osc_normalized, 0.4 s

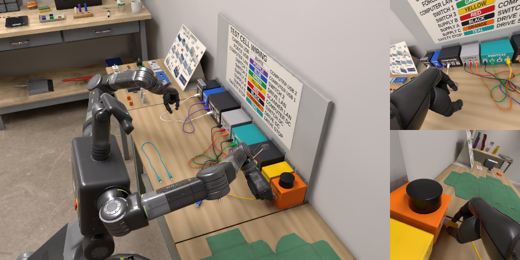R 666 -166 49, 38 -9 -92, -4 -100 8, 3, tips 18 34 124, 16 58 126, 7 45 63, -10 43 56, -22 42 51. L 420 317 240, 13 -22 -97, -87 -50 0, 12, tips 14 -28 124, 15 -66 126, 7 -43 74, -10 -40 66, -21 -39 59. Base. Camera 5 -1066 1183, 28 75 -59, 94 -35 0

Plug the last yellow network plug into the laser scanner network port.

[0.070, 0.040, -0.001, 0.003, -0.007, -0.065, 1.00, 0.003, 0.010, -0.010, 0.003, -0.010, -0.013, 0.000, 0.000, 0.000, 0.000, 0.000, 0.000, 0.000, 0.000, 0.000, -0.005, 0.001, 0.001, 0.000, 0.000, 0.000, 0.76, 0.000, 0.000, 0.000, 0.000, 0.000, 0.000, 0.000, 0.000, 0.000, 0.000, 0.000, 0.000, 0.000, 0.000, 0.000, 0.000, 0.000, 0.000]
